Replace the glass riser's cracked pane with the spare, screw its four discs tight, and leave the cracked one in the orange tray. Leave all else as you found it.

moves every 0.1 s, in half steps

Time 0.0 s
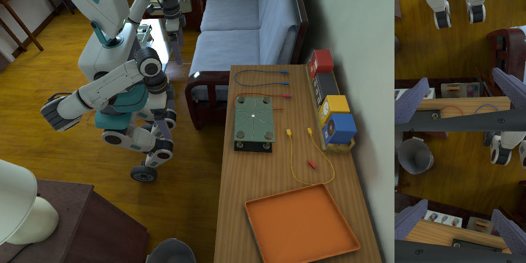C554 R457656376500600500503500600128e388610355 L463651469500600500503500600128e439598539

hold
hold
R501500496501504499500
R502500490501508496500
R502498484503514494500
R503498480504518493500
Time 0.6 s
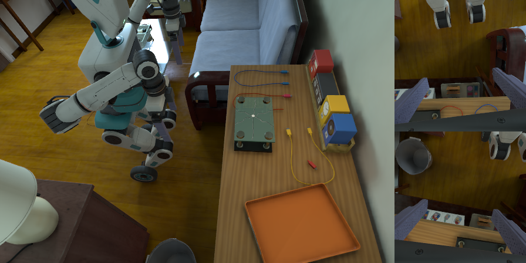C554 R457656374503600501509498600128e387612354 L463651469500600500503500600128e439598539

R505498473504524490500
R505500468506530489500
R506500463509534489500e476522487
R509504461510538487500e475526485
R511506459512540486500e475536483
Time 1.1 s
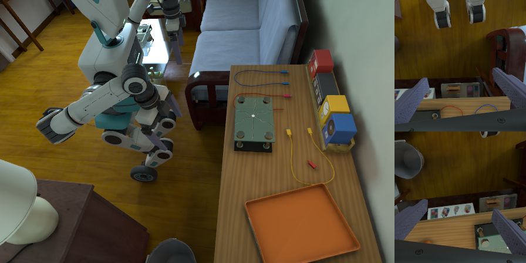C554 R459656364516599507540487591128e381618350 L463651470500600500503500600128e439598539

R512508455514544486500e478544480
R515510455519548485500e481548480
R518514458520548486500
R523518461523548486500
R530522465527550488500
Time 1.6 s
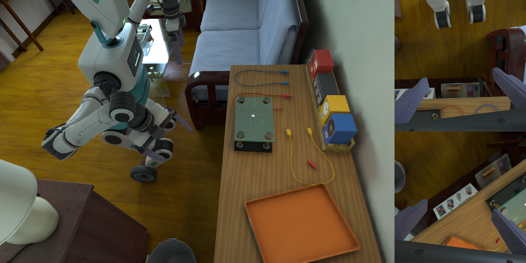C554 R464660352534593515572464560128e376633345 L463651470500600500503500600128e439598539

R537524470528550489500
R544524477530550491500
R553524485531548492500e520552492
R562522498533546493500e533554493
R572516508533544493500e544558499
